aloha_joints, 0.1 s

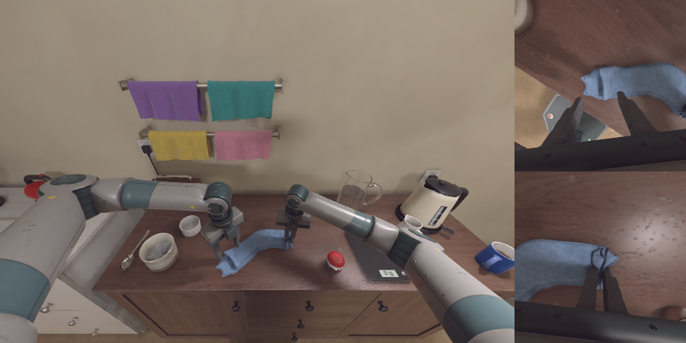R joints 55 29 -68 98 60 -96 69, 588 -138 124, 1 1 -100, -14 -99 -1, 11. L joints 81 32 -96 121 -102 84 -46, 485 104 216, 0 -1 -100, 70 -71 1, 65. Torso joints 753. Base. Head 0 35. Camera 144 0 803, 82 0 -58, 0 -100 0
[1.411, 0.566, -1.669, 2.107, -1.787, 1.470, -0.802, 0.51, 0.955, 0.506, -1.184, 1.711, 1.044, -1.680, 1.204, 0.08, 0.753, 0.000, 0.000, 0.000, 0.000, 0.610]

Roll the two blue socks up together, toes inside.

[1.388, 0.577, -1.658, 2.100, -1.823, 1.404, -0.897, 0.51, 0.952, 0.504, -1.186, 1.707, 1.042, -1.676, 1.202, 0.07, 0.752, 0.000, 0.000, 0.000, -0.002, 0.610]
